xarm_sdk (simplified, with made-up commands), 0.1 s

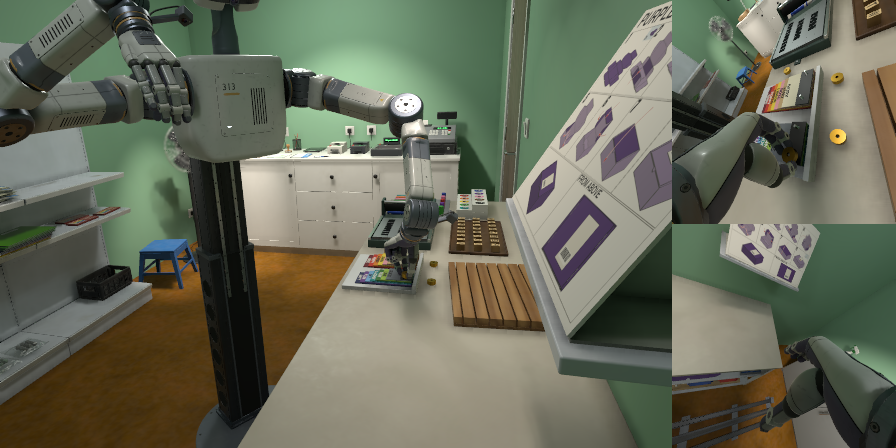R 456 -325 524, 0 0 -100, 100 0 0, 96, tips 15 -12 123, 21 106 124, 4 106 125, -13 107 122, -28 104 102. L 458 264 56, 0 0 -100, 94 -33 0, 18, tips 16 -30 124, 24 -64 125, 6 -61 125, -10 -43 56, -22 -42 51. Base. Camera 1233 -605 559, -74 60 -29, 64 77 -5
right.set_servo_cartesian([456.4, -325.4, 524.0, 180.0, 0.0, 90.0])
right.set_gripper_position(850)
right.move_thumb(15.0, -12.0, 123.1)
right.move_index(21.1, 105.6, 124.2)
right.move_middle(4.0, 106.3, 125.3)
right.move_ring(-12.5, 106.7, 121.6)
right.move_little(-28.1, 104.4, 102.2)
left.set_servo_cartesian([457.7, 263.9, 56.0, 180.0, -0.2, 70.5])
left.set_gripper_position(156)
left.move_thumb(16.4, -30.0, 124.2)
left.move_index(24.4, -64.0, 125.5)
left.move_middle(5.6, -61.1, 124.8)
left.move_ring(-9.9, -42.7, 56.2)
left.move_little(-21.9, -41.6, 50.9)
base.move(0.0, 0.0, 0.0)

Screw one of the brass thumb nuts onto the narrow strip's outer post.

right.set_servo_cartesian([456.4, -325.7, 524.0, 180.0, 0.0, 90.0])
left.set_servo_cartesian([457.8, 264.9, 56.0, 179.9, -0.2, 70.4])
left.set_gripper_position(25)
left.move_thumb(13.4, -43.0, 120.1)
left.move_index(22.3, -56.0, 122.4)
left.move_middle(6.7, -58.0, 123.8)
left.move_ring(-10.8, -42.7, 55.3)
left.move_little(-21.5, -41.6, 50.9)
base.move(0.1, -0.2, 0.0)
